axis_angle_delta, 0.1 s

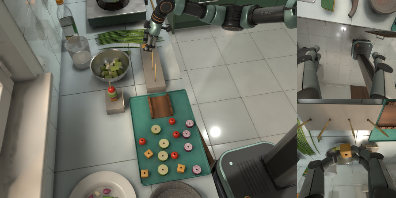R 590 -545 202, 37 -2 -93, 5 100 0, 24, tips 0 -21 145, 12 18 146, -12 20 147. L 411 361 278, 0 0 -100, 0 -100 0, 126, tips 0 75 145, 12 -74 147, -12 -74 147. Base. Camera 768 300 1014, -12 -55 -82, -97 25 -3

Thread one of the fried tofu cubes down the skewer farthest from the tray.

right position: -1.7 -4.9 1.6; rotation: 0.00 0.01 -1.00 4.5; gripper: 0.9; thumb: 0.0 0.4 -0.1; index: 0.0 -0.2 -0.1; middle: 0.0 -0.3 -0.1
left position: 0.0 0.0 0.0; rotation: 0.93 -0.37 0.01 0.1
base: 0.0 0.0 0.0
